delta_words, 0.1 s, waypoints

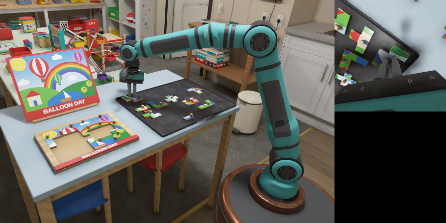R -141 590 1156, 0 100 0, -100 0 7, 11. Camera 1422, 3 50 86, 100 -6 0

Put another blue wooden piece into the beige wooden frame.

R left 16 up 29 near 53 ccw 17 close 11
